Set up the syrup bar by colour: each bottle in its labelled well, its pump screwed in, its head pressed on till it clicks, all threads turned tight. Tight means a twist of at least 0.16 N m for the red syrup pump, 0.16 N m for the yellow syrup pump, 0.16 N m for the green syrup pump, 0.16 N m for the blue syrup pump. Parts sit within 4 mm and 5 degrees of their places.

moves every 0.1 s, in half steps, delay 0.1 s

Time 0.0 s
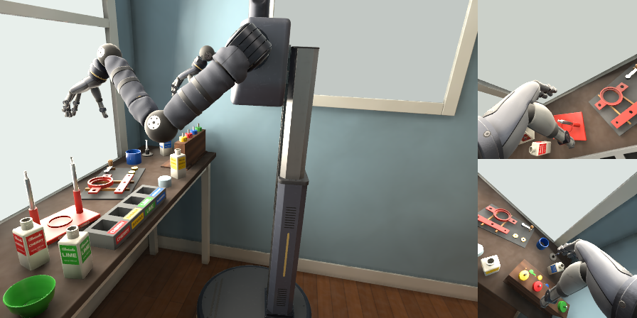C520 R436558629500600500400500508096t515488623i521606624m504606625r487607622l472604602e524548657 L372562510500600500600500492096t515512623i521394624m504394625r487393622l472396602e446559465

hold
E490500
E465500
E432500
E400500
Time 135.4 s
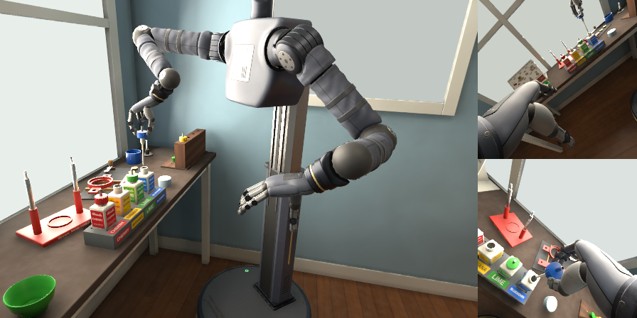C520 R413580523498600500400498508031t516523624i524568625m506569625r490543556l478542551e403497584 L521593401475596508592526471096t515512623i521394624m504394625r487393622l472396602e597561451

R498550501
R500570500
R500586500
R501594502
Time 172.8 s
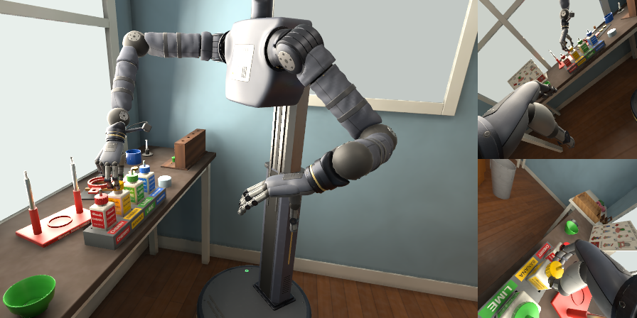C520 R404612480503600499496499400030t515525624i523570625m505571625r489543556l478542551e403502553 L521593401475596508592526471096t515512623i521394624m504394625r487393622l472396602e597561451

R500502500501518502500e500498500
R500502500501542502500
R499502498500580500500e499514498
R498502496498606501500e496556521
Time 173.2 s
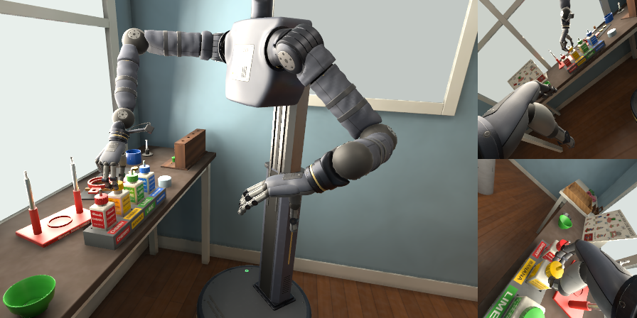C520 R404612480501600498470498405030t515525624i523570625m505571625r489543556l478542551e404502552 L521593401475596508592526471096t515512623i521394624m504394625r487393622l472396602e597560451

R503504501500614500500e499598533
R500504504502618499500
R497504503499620498500
R498504496500618500500
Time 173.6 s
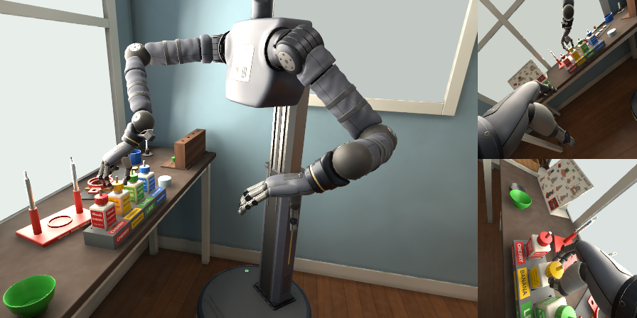C520 R404613480500600498409500459030t515525623i523570625m505571625r489543556l478542551e405519552 L521593401475596508592526471096t515512623i521394624m504394625r487393622l472396602e597561451

R500502496500618500500e534556428
R501502497501620502500
R499502498499620503500
R497502499498618501500e545544437
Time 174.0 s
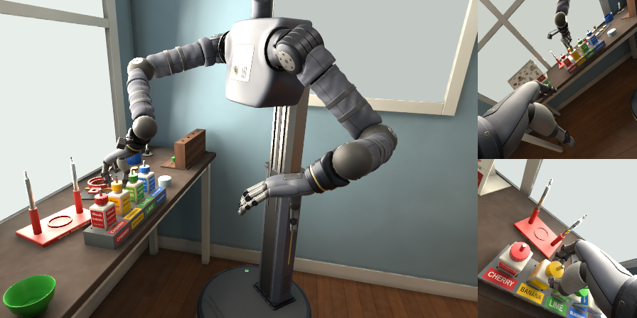C520 R404613480499600499410499544030t515525623i523570625m505571625r489543556l478542551e413531539 L521593401475596508592526471096t515512623i521394624m504394625r487393622l472396602e597561451

R498502501500618500500e544528435
R500502500501606502500
R499502498501584502500
R498502501500556500500
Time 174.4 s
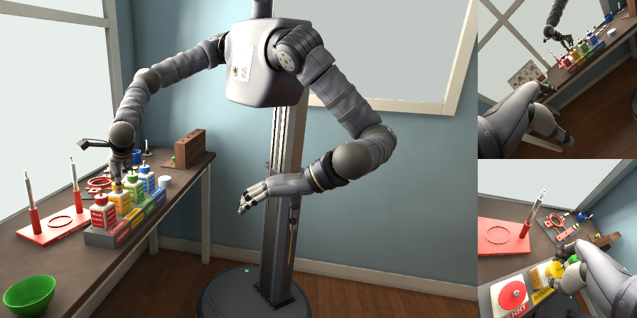C520 R404613480498600500470499595030t515525623i523570625m505571625r489543556l478542551e422537527 L520593401475596508592526471096t515512623i521394624m504394625r487393622l472396602e597561451

hold
hold
R500502500500500500500
hold
